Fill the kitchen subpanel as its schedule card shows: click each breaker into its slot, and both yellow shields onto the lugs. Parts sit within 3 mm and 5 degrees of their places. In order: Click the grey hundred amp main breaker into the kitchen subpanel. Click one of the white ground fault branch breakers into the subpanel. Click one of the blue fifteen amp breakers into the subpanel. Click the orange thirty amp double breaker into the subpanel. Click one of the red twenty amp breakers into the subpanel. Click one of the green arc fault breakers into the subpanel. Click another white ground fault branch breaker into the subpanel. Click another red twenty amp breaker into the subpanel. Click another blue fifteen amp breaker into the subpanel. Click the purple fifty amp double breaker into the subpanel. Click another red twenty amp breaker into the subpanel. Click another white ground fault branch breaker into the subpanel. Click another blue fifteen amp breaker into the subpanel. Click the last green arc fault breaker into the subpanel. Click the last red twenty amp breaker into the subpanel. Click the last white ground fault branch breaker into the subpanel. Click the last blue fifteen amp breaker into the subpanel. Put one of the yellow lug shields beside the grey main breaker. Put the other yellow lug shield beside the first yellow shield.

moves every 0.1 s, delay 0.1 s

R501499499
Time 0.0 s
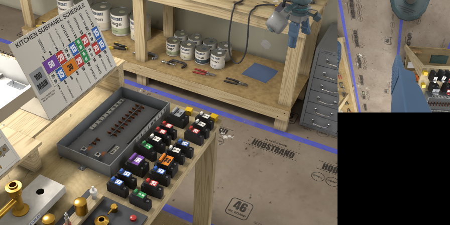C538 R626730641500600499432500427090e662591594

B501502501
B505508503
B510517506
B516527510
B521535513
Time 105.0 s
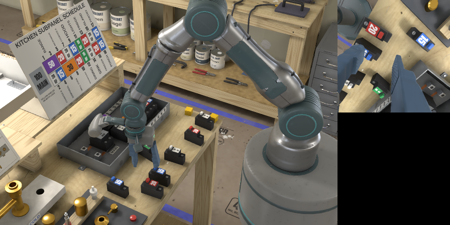C538 R479780525500600500404500527057e530635519

R513506477500517500500
R510507484500508500500
R506505492
R503502497
R501499500499500500500
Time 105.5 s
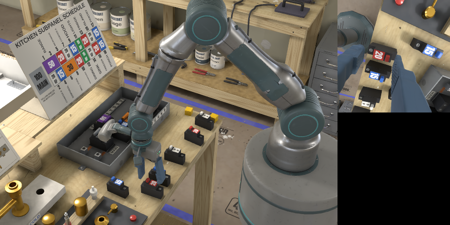C538 R483783518500600501409499542057e529635515

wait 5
R501499501
hold
R502499501
hold
hold
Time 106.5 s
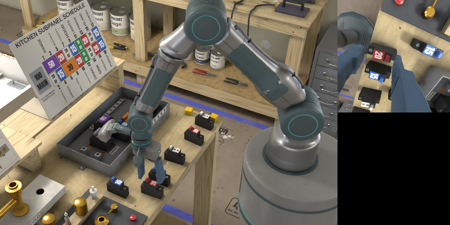C538 R483783518500600500409500542057e529636515

R501505500
R501511499
R502517499
R502519500
R504516500
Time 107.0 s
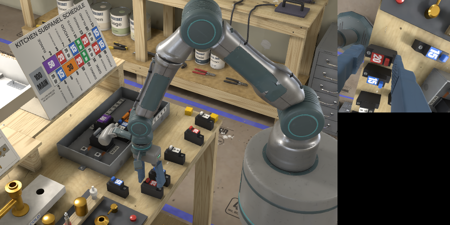C538 R483789518500600500409500542057e526638515

R504510500
R503504499
hold
hold
R502498501500500500485
hold
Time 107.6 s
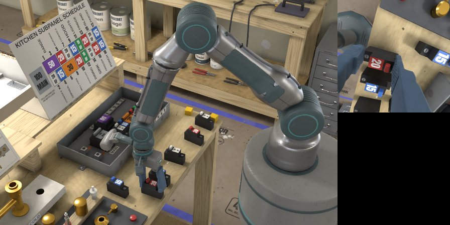C538 R484793518500600500409500542057e523642515

hold
R501499500
hold
hold
R501499500500500500496
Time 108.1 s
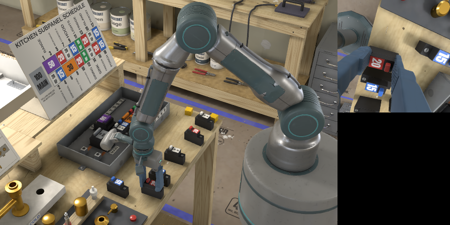C538 R484793518500600500409500542045e523642515

hold
hold
R501492501
R501483502500499500500
R500470505500497500500
R498460509500494500500
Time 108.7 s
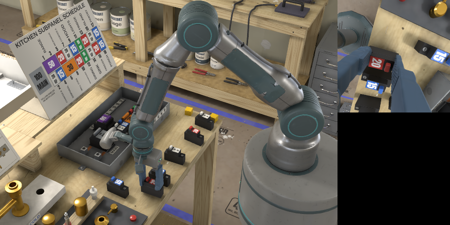C538 R484790518500600500409500541045e525640515

R495457517500487500500
R492460526500478500500
R488468537500464500500
R485474544501454500500
R484484549501448500500
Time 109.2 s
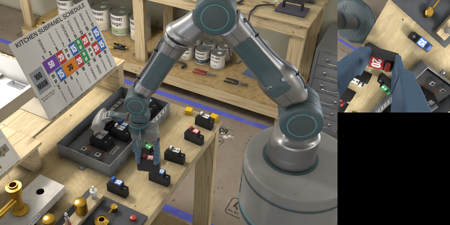C538 R480772528500600500400500510045e535630520

R484490549501447500500
R484496550500447500500
R484498550500447500500
R484498550501446500500
R484498550501446500500
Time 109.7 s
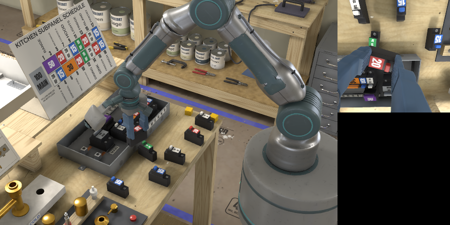C538 R471767553500600500433500426045e534634532

R483498550501446500500
R483499551501447500500
R483499551501447500500
R483498551501447500500
R484498549501449500500
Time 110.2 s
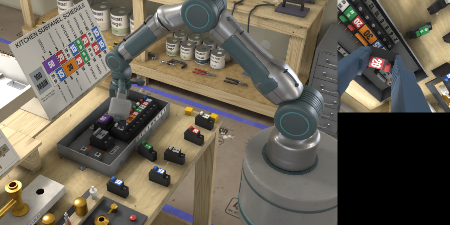C538 R462767579500600499521499402045e529644546

R485498546501453500500
R487499539502461500500
R489502533502471500500
R491510526501483500500
R493520519501492500490
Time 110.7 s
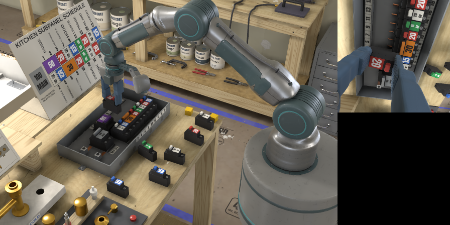C538 R454768601500600500583500444045e525657557

R496530509501497501500
R499533500
R501526495
R501517495
R501506497
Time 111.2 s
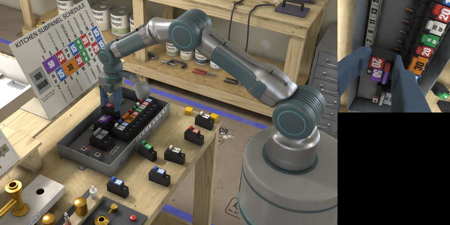C538 R452782606500600500587500450045e521668561

hold
hold
hold
R501499499
hold
hold
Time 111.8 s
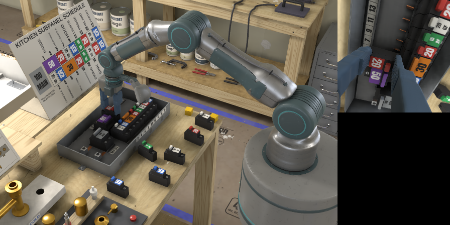C538 R452784606500600500587500450045e521669561

R501499498
hold
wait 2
R500500497
R499502494
R500505494
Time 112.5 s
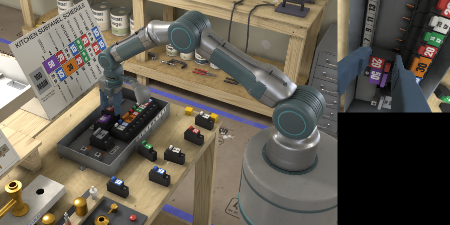C538 R452784605500600500587500450045e521669561

R501507497
R501509499
R500510500
R501510500
R501511499
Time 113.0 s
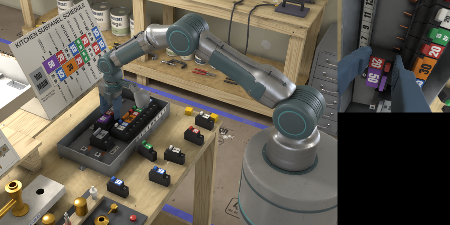C538 R452789604500600500587500450045e519672561

R501513499
R500515499
hold
R501511499
R501504499
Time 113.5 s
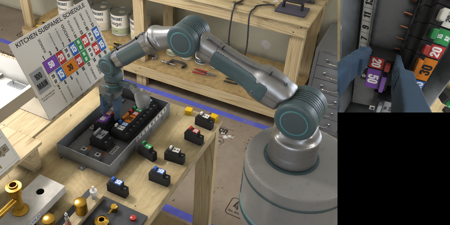C538 R452789604499600500587501450045e519674561

R501497499
R501496499
hold
hold
R502497499500500500500
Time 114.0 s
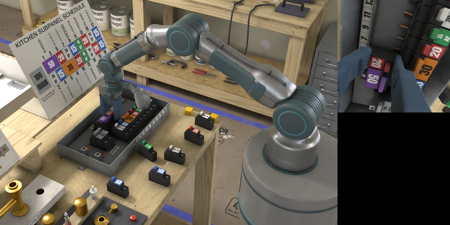C538 R452789604500600500587501450045e520672561

hold
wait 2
R502498499500500500512
hold
hold
R501498499
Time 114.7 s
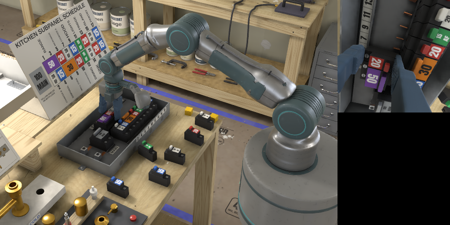C538 R452789604499600500587501450057e520671561

R500498499
R500496499
R501493499
R501487499
R503481498500501500500
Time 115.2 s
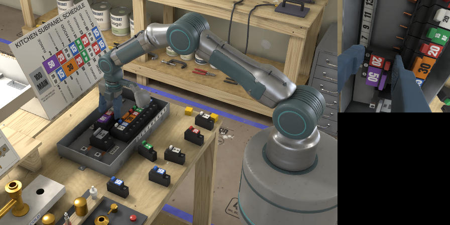C538 R452787604500600500587500450057e520671561

R505476495500504500500
R510476491500511500500
R515482487500523500500
R521490482499535500500
R525495478499545500500
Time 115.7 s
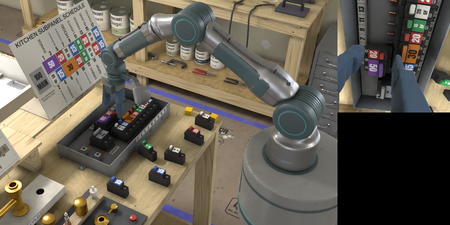C538 R458777599500600500568501426057e525658557

R527497476499551500500
R528498475500553500500
R528499475499554500500
R528498475499554500500
R529498475499554500500
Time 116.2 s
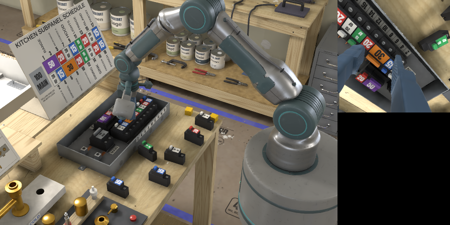C538 R470777588500600500490500400057e529648552

R529499475500553500500
R529500474500553500500
R529500474499554500500
R530500474499554501500
R530501474500554500500
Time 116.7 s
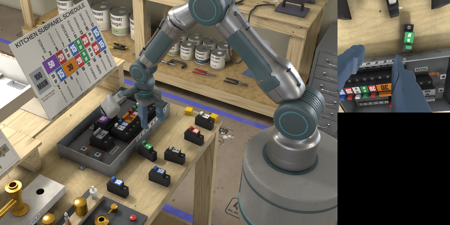C538 R484777575500600500413500450057e535639546

R529502475500552500500
R526503477500547500500
R524504479499540500500
R521506481499529500500
R518508485500519500500
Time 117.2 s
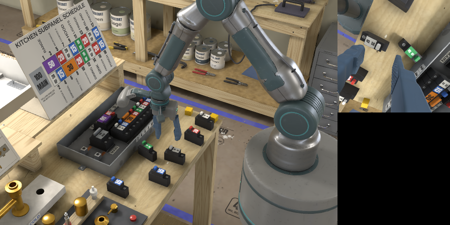C538 R498779563500600500405500530057e540632541

R513509489500510500500
R508508494500504500500
R504504497
hold
hold
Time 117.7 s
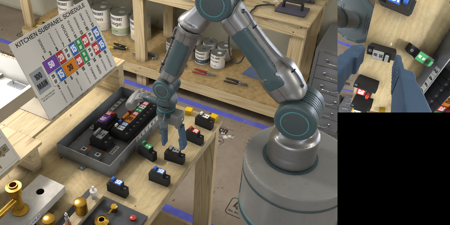C538 R502783559500600500410500543057e539633541

hold
hold
hold
R500499501
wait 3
R502505499
R503512498
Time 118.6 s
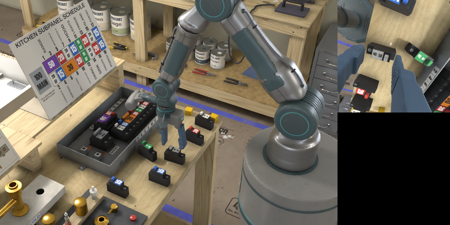C538 R502783559500600500409500542057e539633541

R503519499
R502520499
R503516499
R504510498500500500500
R503504499
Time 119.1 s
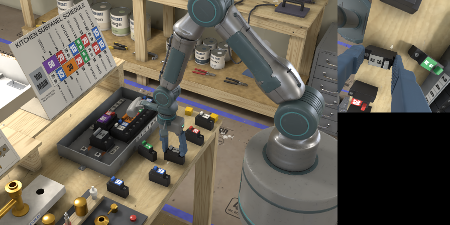C538 R503792559500600500409500542057e534638543

hold
hold
R501499499500500500485
hold
hold
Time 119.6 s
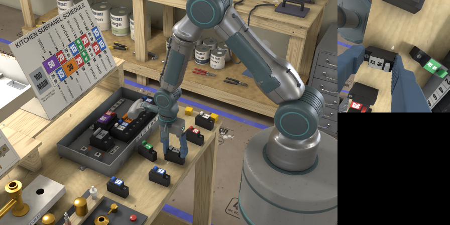C538 R503793559500600500409500542054e533639544

R501499500
hold
R501499500500500500496
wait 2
R500492500
R500483501500499500500
R497471504500496500500
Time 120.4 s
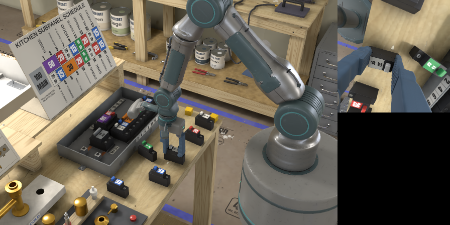C538 R503791559500600500409500542045e533639543

R493463508500491500500
R487461515500479500500
R482466521500466500500
R478473526500454500500
R475479529500448500500
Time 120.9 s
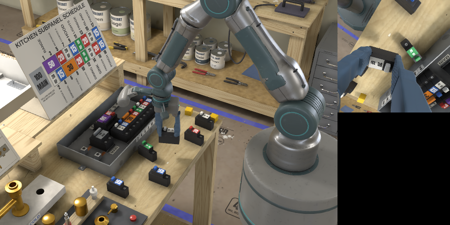C538 R497775566500600500400500507045e542630541

R474484530501446500500
R474489530501445500500
R474492529500445500500
R474495530500445500500
R473497531500445500500
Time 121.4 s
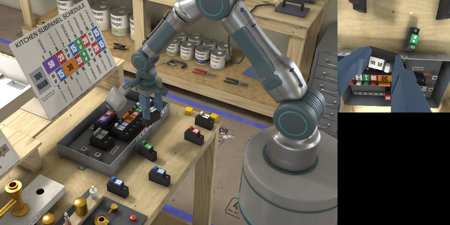C538 R483769581500600500438500421045e540634546

R473498531501444500500
R472498531501444500500
R473499531501445500500
R473499531501446500500
R474499530501447500500
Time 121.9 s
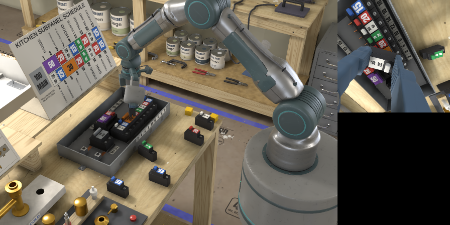C538 R469769597500600499531499405045e533646554

R477498527501452500500
R480500523501460500500
R482506519501473501500
R484515516501485501490
R490526509500494500500
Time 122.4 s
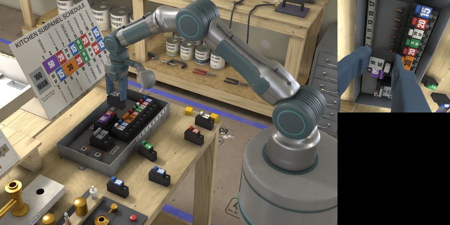C538 R458771610500600500585499447045e527659561

R496533501500498500500
R500528495
R501518495501500501500
R502507496
R502502498
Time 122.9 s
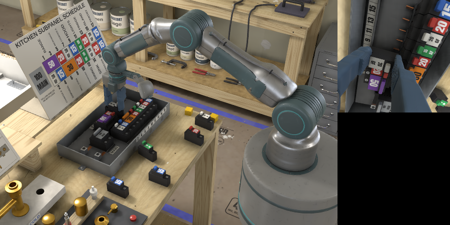C538 R456784611500600500586500450045e523670564

hold
hold
R499500497
R498502495
R499505495
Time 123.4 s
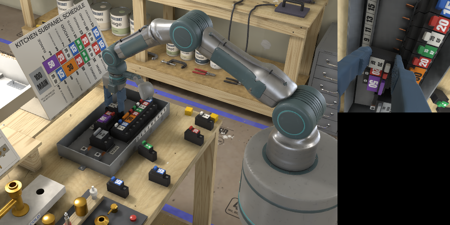C538 R455785610500600500586500450045e522670564

R500507497
R501508499500500501500
R501509499
R502510499
R501513499
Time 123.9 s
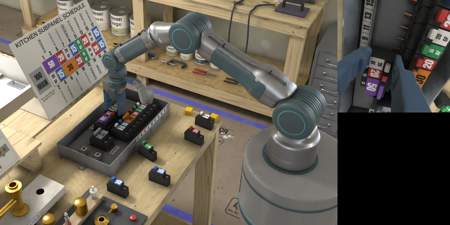C538 R455788609498600500586502450045e522672564

R500515500
R499514500
R500513500
R500511500
R501504500
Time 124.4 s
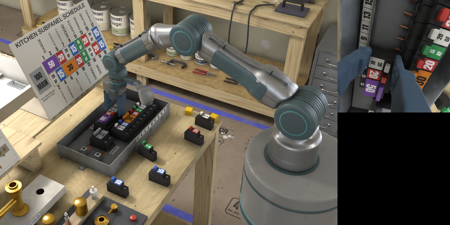C538 R455789609499600500586501450045e521674564

R501497500
R501495500
hold
hold
R502497499500500500500
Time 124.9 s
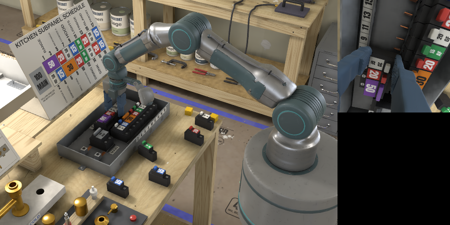C538 R455789609499600500586501450045e521672564

hold
hold
hold
R501498499
hold
hold
hold
R501498499500500500512
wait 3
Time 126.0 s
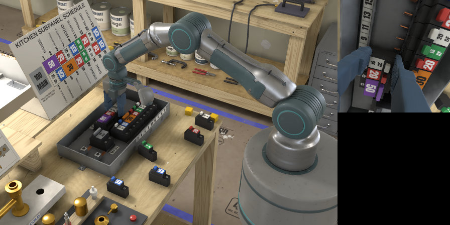C538 R455789609499600500586501450048e522672564

R501498499
R501496499
R501493499
R502487499500500499500
R502482498
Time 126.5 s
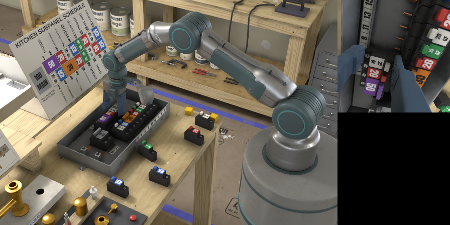C538 R455788609499600500587500450057e522671564

R501478494500503500500
R501479487500508500500
R500485476500520500500
R500492466500533500500
R499496457500544500500
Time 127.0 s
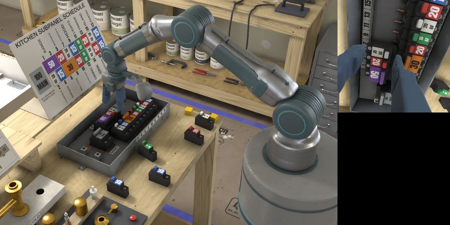C538 R455779605500600500579500439057e523664560

R500497452500551500500
R500498450500555500500
R500498450499556501500
R500498450499555501500
R500498450499555501500
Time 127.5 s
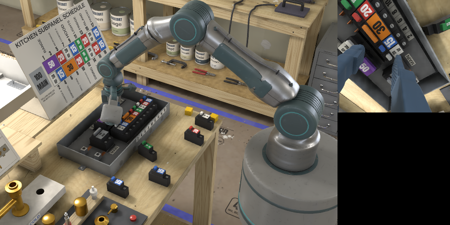C538 R455779581500600501502501400057e522655548

R500498449499555501500
R500499449499556501500
R500499449499556500500
R500500449499555500500
R500500448500555501500
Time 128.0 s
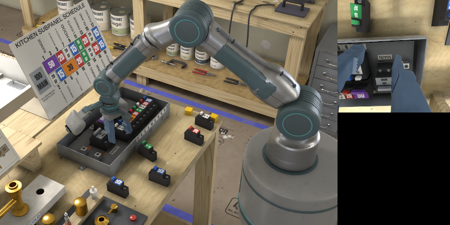C538 R454778555500600500418500443057e521649534

R501501449500554501500
R501501452499551501500
R501503458499545500500
R500504463499533500500
R501505469500522500500
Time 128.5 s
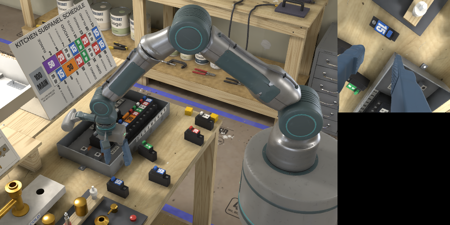C538 R454780531500600500405500530057e520647521

R501506477500512500500
R501506486
R501504494499501500500
hold
hold
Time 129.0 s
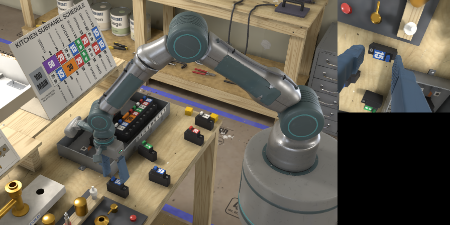C538 R453783520500600500413500550057e518649515

hold
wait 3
R502498501
hold
hold
hold
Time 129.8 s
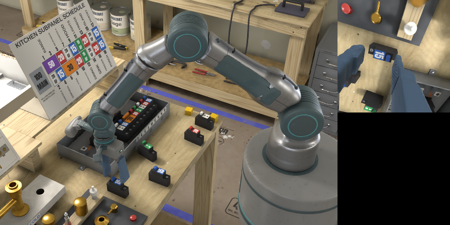C538 R453783520500600500413500550057e518648516

R500505500
R500512500
R501518500
R502520500
R503516499
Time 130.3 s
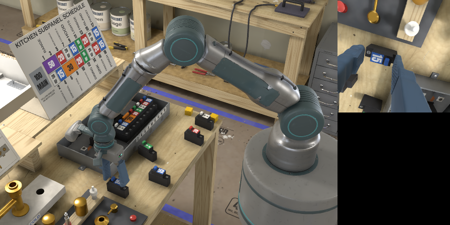C538 R453789520501600500413501550057e516651516

R504510499
R503503499
hold
hold
R502499501500500501485
hold
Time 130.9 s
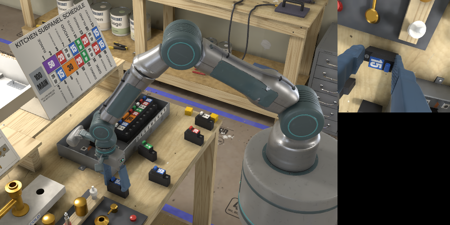C538 R454793520500600500413500550057e514654516

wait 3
R501498500500500500496
hold
hold
R501491501
R501482502
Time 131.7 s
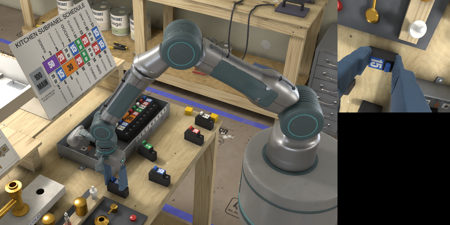C538 R454793520500600500413500550045e514654516

R501469506500498500500
R502461512500494500500
R502457522500484500500
R503460531500473499500
R503466542501460499500
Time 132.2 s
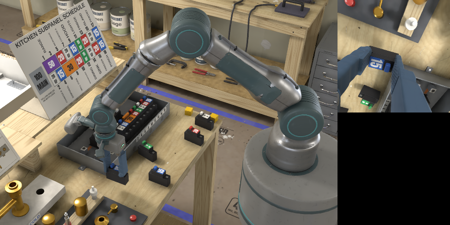C538 R454778524499600500409499540045e520645518

R503473549501451500500
R504481553500447500500
R504487554500446500500
R504492554500446500500
R504495553501446500500
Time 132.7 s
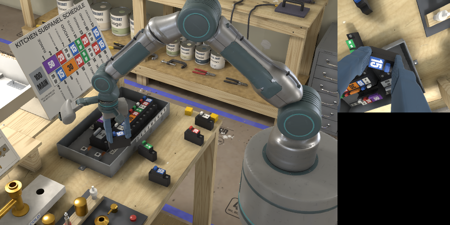C538 R455767549500600500409500459045e526641530

R504498554501446499500
R504499554501446499500
R504499555501446500500
R504498555501446500500
R504498556501446499500
